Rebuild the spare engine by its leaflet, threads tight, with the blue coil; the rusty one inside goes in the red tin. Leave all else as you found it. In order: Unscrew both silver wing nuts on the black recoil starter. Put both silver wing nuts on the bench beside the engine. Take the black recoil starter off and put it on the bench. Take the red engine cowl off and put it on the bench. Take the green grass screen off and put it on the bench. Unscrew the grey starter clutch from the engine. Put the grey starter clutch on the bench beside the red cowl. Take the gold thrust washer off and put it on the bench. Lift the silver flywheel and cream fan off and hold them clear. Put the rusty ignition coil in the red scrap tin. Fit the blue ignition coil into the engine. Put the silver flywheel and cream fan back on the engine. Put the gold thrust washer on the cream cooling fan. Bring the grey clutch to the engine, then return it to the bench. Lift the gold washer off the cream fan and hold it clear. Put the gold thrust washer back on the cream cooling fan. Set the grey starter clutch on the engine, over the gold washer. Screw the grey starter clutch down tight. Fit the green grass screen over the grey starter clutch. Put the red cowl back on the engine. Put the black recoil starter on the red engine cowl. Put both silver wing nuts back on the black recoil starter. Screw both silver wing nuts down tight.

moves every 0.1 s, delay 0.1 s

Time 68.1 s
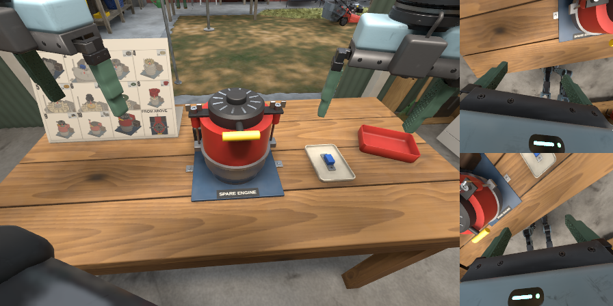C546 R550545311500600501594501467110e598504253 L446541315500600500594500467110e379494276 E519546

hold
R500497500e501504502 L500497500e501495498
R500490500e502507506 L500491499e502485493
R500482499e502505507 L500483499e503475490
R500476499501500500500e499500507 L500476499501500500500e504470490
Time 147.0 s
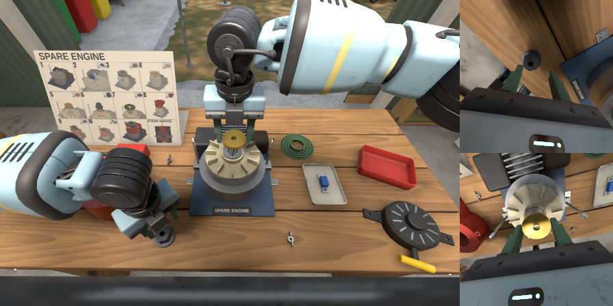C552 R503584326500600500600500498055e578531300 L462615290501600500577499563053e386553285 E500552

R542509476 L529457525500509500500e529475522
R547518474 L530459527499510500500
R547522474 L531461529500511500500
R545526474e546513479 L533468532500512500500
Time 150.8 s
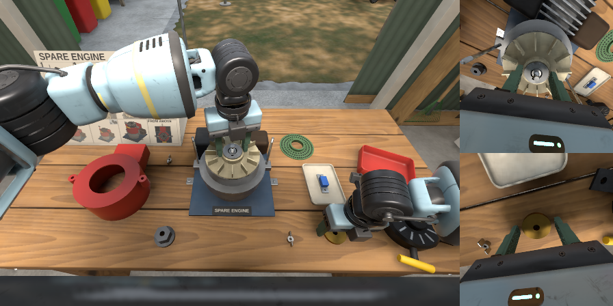C552 R567635289500600500600500498070e633553260 L501599327500600500597500523053e428545302 E500552

L500505500500500500479
hold
hold
hold
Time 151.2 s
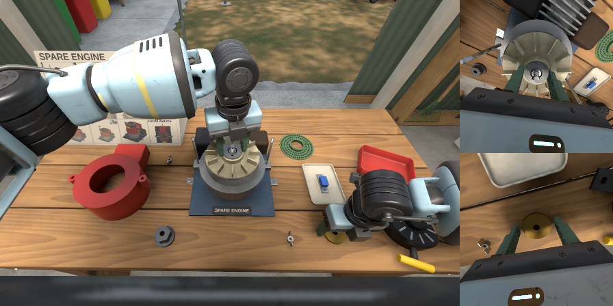C552 R567635289500600500600500498070e633553260 L501599327500600500597500523048e427545302 E500552

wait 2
L500504500
L500501500
L500497500
L500493500
L500488500
R500499500 L501484500
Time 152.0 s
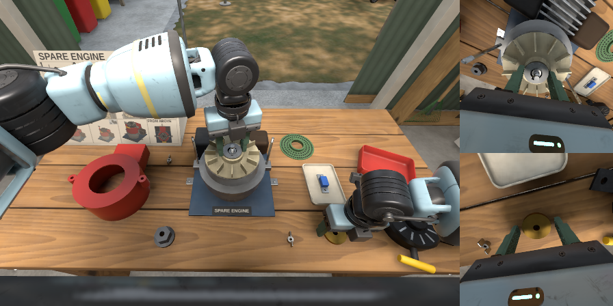C552 R567635289500600500600500498070e633553260 L501597327500600500597500523048e427544302 E500552

R500495500 L501483500
R498489501500500500476 L500479500
R491479504 L500472499e501483500
R481471507 L500465499e500479499
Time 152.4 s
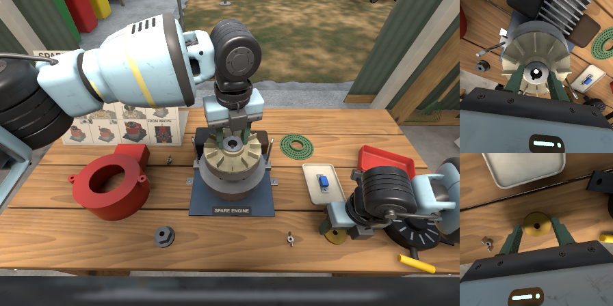C552 R565630290500600500600500498047e633551261 L501588327500600500597501523048e428539302 E500552

R468470513 L499459499e502479499
R458472518 L495458499e499478498
R453472520 L482465497e484482496
R451472520 L468475494e469489494
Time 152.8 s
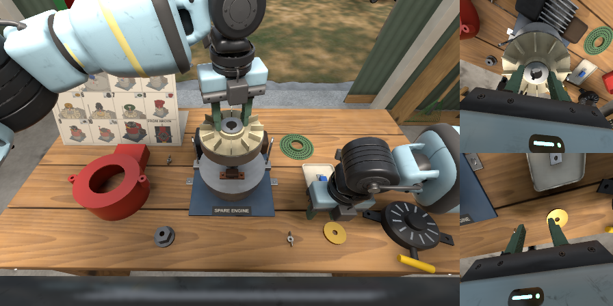C552 R549617297500600500600500498046e622547276 L498572326500600500597500523048e425531301 E500552

R450473520 L453487491e456497491
R450473521 L443494490e447499486
R451473521 L438498488e442493479
R450475520 L438498488e443492474
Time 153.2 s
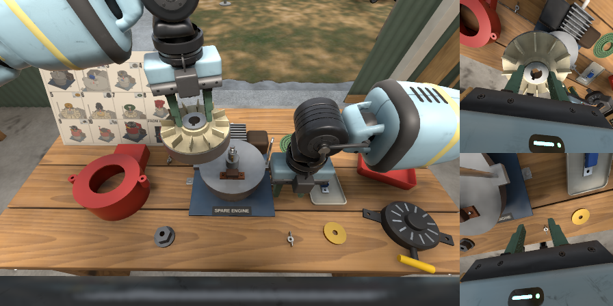C552 R530606305500600500600500498046e608544288 L478569323500600500597500523048e410530298 E500552

R450476521 L439498488e446500471
R450480521 L440499488e450506469
R456486519 L447499490e458506470
R464495515 L458499492500500500500e467504473
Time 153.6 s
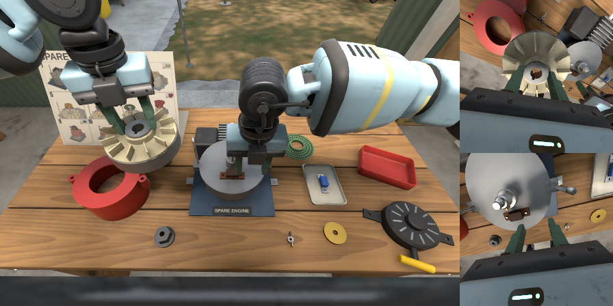C552 R507596314501600499600499498046e582538299 L449569317500600500597500523048e382530282 E500552

R478501510 L475498495e480501482
R490507504 L489499497
R498507501 L498498500
R500504500
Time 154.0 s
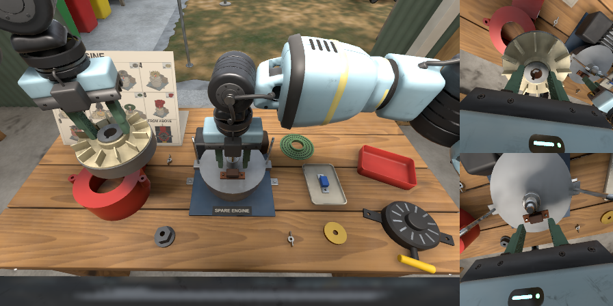C552 R500598317500600500600500498046e575539301 L442570316500600500597500522048e377531277 E500552

hold
hold
hold
hold
R500505500
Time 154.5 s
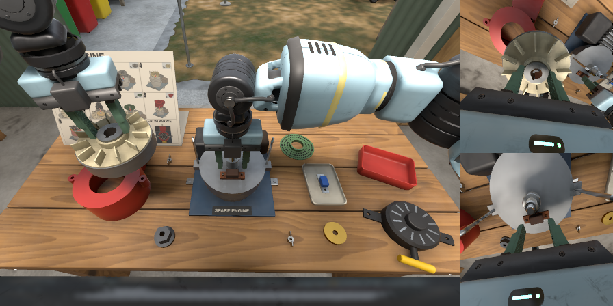C552 R500598317500600500600500498046e575539301 L442570316500600500597500523048e377531277 E500552

R500512500
R500517499
R500517499
R500512499
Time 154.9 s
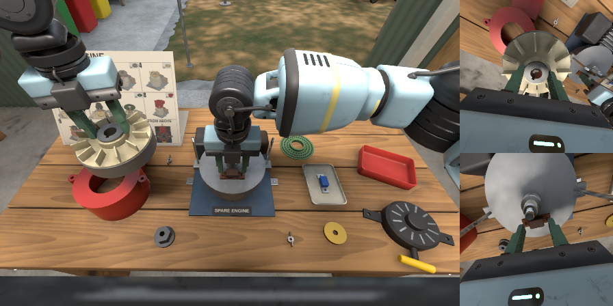C552 R500604317500600500600500498046e575543301 L442570316500600500597500523048e377531277 E500552

R500506500
hold
hold
R500500500500500500473
